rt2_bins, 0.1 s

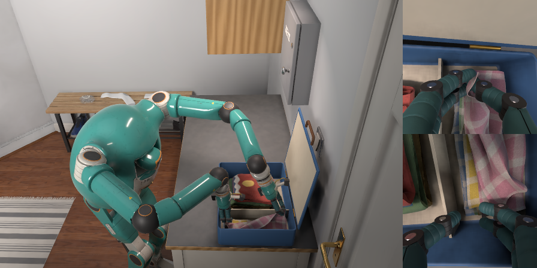R 524 -7 68, 8 17 -98, 35 -93 -13, 24, tips 0 -21 145, 12 20 147, -12 20 146. L 714 81 88, 49 0 -87, 37 -90 21, 0, tips 0 5 145, 12 -1 147, -12 -5 147. Base. Camera 940 -883 1187, -41 69 -59, 88 48 -4

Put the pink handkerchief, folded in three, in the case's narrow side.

0 128 128 128 128 128 128 206 128 128 128 128 128 128 128 128 128 129 125 127 126 127 127 255 128 128 128 128 128 128 128 128 128 128 128 128
